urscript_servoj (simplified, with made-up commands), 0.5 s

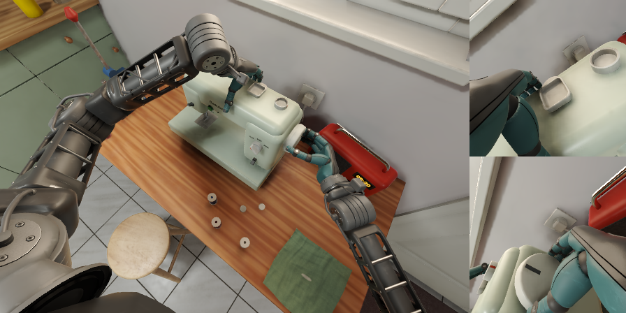R joints 38 32 -57 104 -138 16 -73, 555 71 221, 0 100 0, 98 0 -22, 79, tips 16 0 125, 20 94 126, 4 94 125, -12 90 122. L joints 54 54 -39 113 53 -90 40, 561 270 271, -1 0 -100, -100 2 1, 96, tips 16 33 110, 21 -122 113, 4 -119 117, -13 -120 113. Torso joints 463. Camera 211 38 688, 37 28 -89, 60 -80 0
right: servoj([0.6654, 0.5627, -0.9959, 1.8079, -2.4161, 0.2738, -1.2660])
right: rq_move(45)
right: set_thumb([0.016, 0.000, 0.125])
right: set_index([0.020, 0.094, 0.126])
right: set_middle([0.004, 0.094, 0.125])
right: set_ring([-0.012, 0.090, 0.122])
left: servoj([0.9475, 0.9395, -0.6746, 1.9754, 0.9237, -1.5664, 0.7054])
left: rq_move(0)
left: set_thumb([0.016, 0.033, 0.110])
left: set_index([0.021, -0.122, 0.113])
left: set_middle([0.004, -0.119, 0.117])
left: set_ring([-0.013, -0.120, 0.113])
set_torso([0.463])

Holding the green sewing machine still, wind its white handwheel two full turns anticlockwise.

right: servoj([0.7515, 0.5027, -1.1982, 1.4943, -2.5088, -0.5487, -1.8944])
right: rq_move(84)
right: set_thumb([0.015, 0.021, 0.125])
right: set_index([0.021, 0.083, 0.127])
right: set_middle([0.005, 0.088, 0.125])
left: servoj([0.9279, 0.9478, -0.6783, 1.9859, 0.9057, -1.5407, 0.7123])
left: set_thumb([0.015, 0.028, 0.112])
left: set_index([0.021, -0.119, 0.115])
left: set_middle([0.004, -0.116, 0.118])
left: set_ring([-0.013, -0.119, 0.114])
